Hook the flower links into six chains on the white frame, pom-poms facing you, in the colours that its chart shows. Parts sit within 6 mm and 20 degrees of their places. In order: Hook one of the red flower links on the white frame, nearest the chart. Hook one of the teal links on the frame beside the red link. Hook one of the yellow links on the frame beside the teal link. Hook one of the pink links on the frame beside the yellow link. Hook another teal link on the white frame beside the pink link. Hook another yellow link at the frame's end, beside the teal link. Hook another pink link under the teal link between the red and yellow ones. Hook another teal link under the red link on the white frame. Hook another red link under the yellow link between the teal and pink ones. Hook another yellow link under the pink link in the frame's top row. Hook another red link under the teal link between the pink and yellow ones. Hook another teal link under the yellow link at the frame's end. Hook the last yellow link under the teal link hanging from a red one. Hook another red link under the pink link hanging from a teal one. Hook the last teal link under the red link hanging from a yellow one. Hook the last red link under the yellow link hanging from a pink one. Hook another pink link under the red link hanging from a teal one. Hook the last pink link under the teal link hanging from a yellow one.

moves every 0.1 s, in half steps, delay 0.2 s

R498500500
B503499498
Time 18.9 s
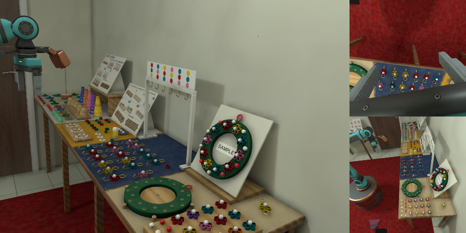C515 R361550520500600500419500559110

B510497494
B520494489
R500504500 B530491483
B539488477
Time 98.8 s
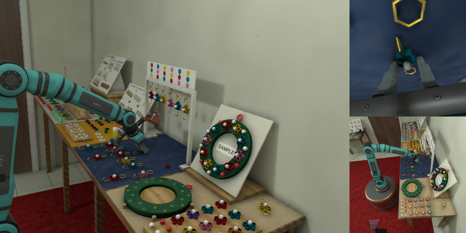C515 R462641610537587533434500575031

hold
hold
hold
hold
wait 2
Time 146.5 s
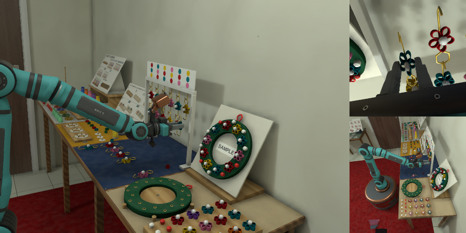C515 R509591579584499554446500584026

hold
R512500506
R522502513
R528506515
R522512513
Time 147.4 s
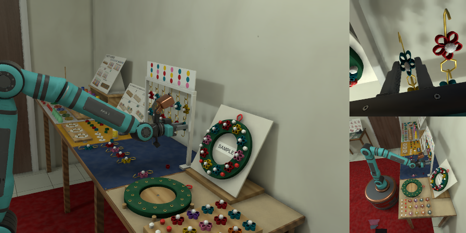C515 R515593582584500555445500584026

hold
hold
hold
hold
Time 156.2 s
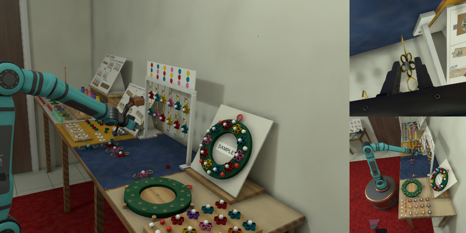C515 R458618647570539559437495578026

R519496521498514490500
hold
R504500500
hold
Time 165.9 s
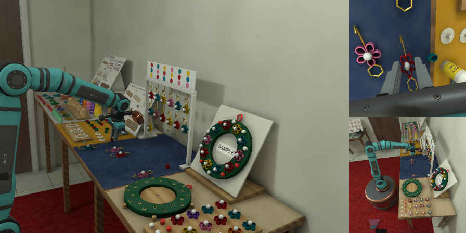C515 R421631627486594530437468571026

R552488506537508473500
R554490506535508469500
R556488504531510467500
R560490506529512465500
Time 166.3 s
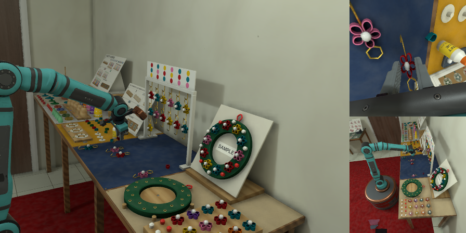C515 R430629629502585552435461565026

R564490506525514465500
R566488506523516463500
R566484508519518461500
R562482508517518461500
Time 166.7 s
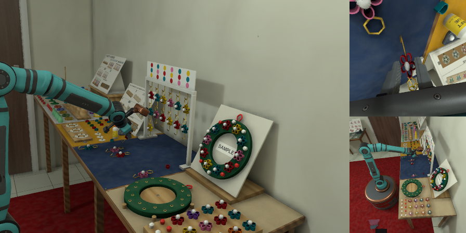C515 R442627630523572566431464563026

R554484508511518464500
R546484505507516470500
R540484507505514474500
R538486507503514476500
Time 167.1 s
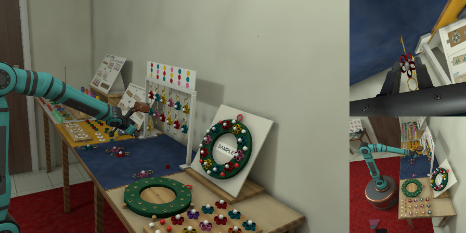C515 R453623632546557568431474568026

R538488507503516476500
R538488507501516476500
R542484509501518474500
R546482511497522470500
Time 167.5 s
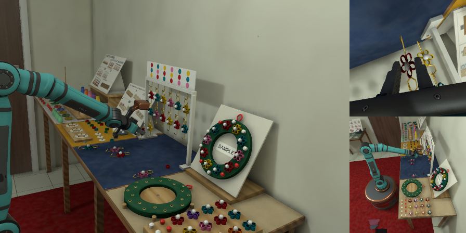C515 R461620634562546563435485575026

R546484513495522472500
R540490515495518478500
R528494511498512486500
R514498506500506494500
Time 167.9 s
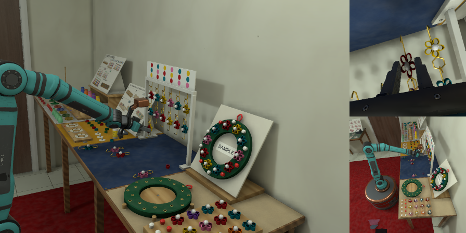C515 R468617636575537554443496582026

hold
hold
hold
R510502504
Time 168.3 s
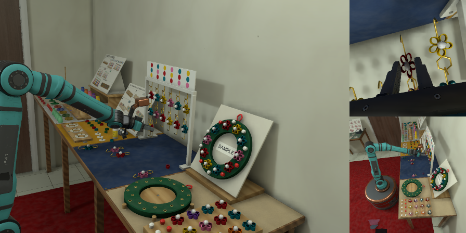C515 R471617638579534551446498584026

R520502511
R526508513
R522512511
R516516507
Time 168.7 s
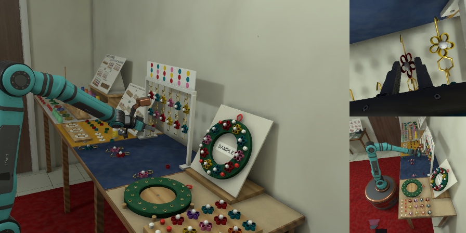C515 R475618640579534551446498584026

R508518504
R504518500
R500516498500500500530
hold
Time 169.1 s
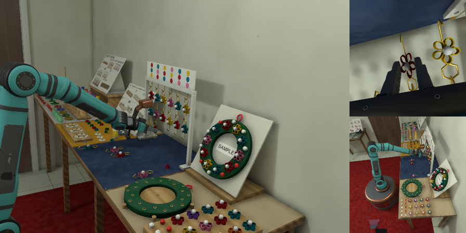C515 R476620641579534551446498584026

hold
R500500498
hold
hold
R486500492502498504500
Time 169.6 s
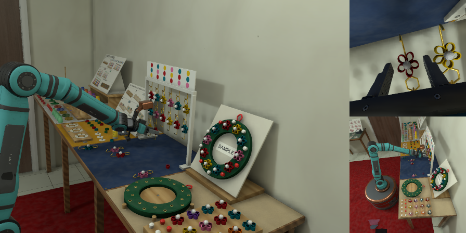C515 R476622641579534551446498584056

R473502483504494508500
R453504472505488518500
R439508466507484528500
R425510464509482534500
R417512465507480538500
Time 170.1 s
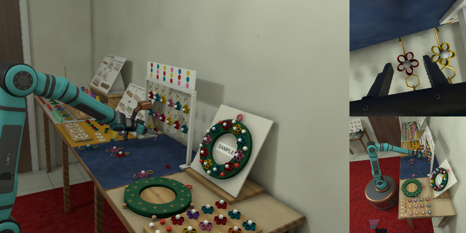C515 R471622638574538556442492581056

R413516467505480538500
R413516469501482540500
R411516469499484540500
R411514469495486542500
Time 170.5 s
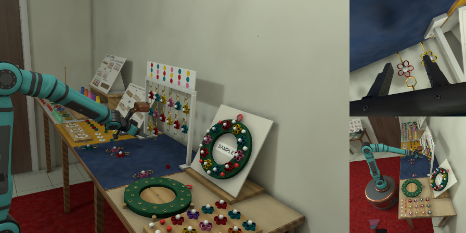C515 R455624632556551565437475573056

R407510469493486542500
R405506471491486542500
R405504473487488540500
R405500475483488539500
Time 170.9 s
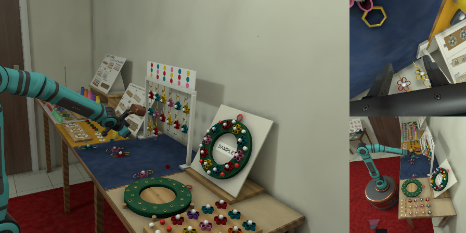C515 R439626626534565568439461569056

R405498477479490537500
R407496477477490537500
R411494477475492535500
R415494479473492533500
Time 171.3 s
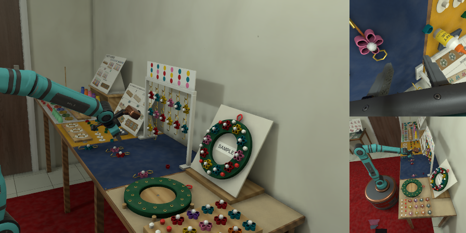C515 R419626621510580559446454570056

R421496481469494531500
R425498482465496529500
R432500484463496525500
R438500484463496523500
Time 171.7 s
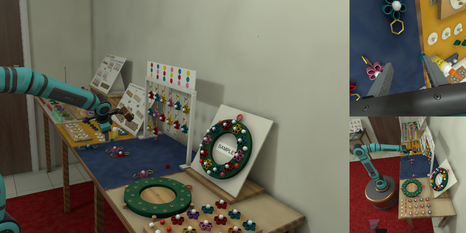C515 R404625617491590543452458577056

R446504486461498521500
R452508488459500519500
R460514491458500515500
R468516493460502513500
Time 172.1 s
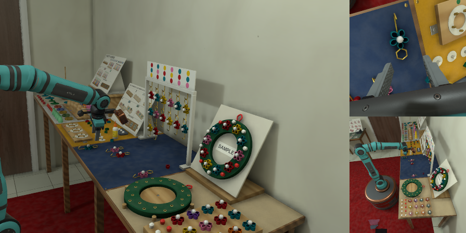C515 R394625614479595523456470585056

R474522493460502511500
R480524493462502511500
R486528496468502509500
R492524498478502505500
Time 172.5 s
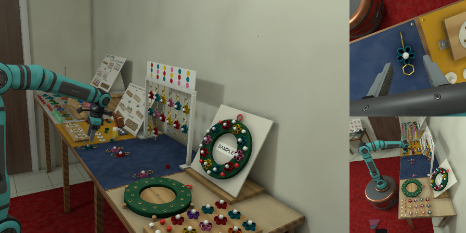C515 R388629613472596495459492591056

R496516498
hold
hold
hold
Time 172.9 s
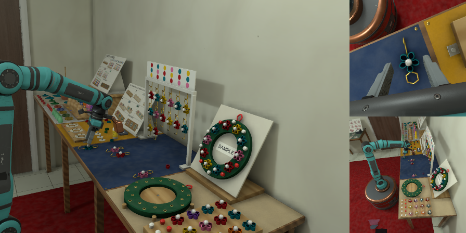C515 R387632612469594486460500592056

hold
hold
R500502498
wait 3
R498518498500500502500
R498534498
R498544498
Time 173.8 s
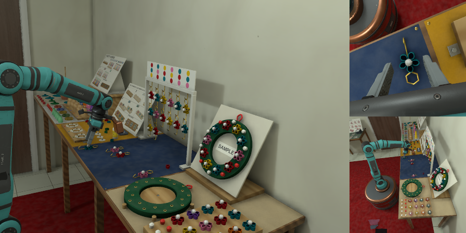C515 R387632613469594486460500592056

R498538498
R498526498
R500518498
R500508498
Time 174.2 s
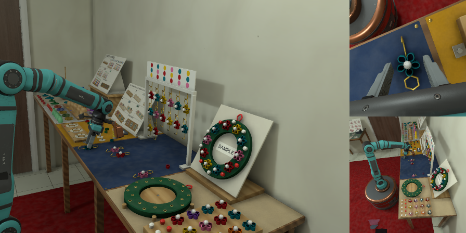C515 R387640613468594486460500592056

hold
hold
R500500498500500500466
hold
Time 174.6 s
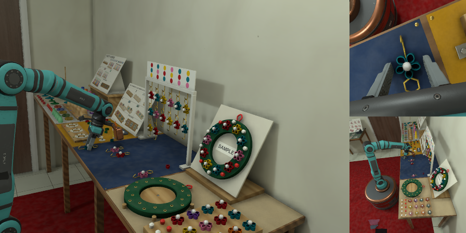C515 R387641613468594486460500592056

hold
hold
hold
hold
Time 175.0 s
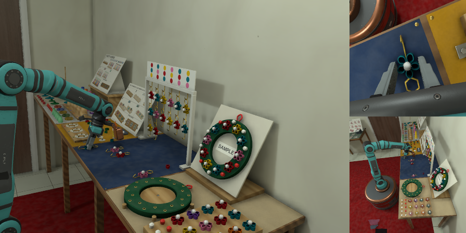C515 R387641613468594486460500592035

hold
hold
hold
hold
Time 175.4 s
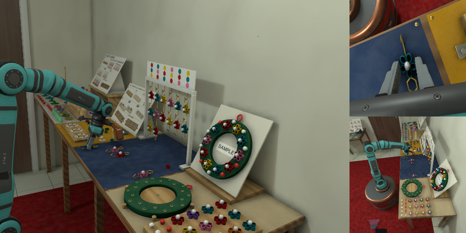C515 R387641613468594486460500592026

R500490498506498498500
R502478498514498496500
R510466498524498493500
R516460499534498489500
R526462501540498487500
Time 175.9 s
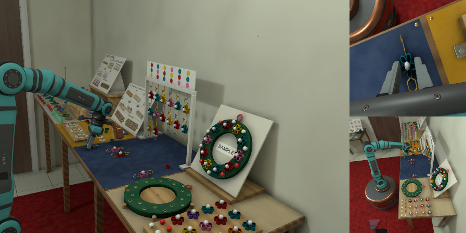C515 R388639613470595491459496591026

R532464499542498485500
R542468501543498483500
R550470502543500479500
R558472502541502477500
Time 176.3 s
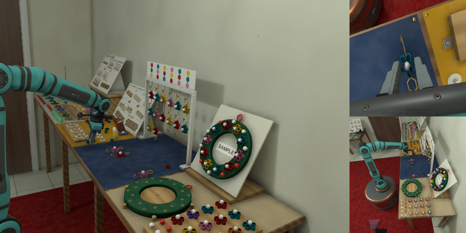C515 R393632613477596514456477587026

R566474500539502475500
R574476502537504471500
R580480501535504469500
R588482501533506467500
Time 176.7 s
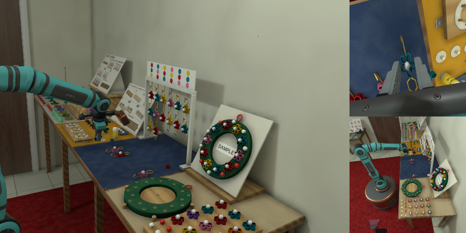C515 R404626614490592539452462579026

R596482501531508465500
R600484503527510463500
R604486503523510461500
R608488505519510459500
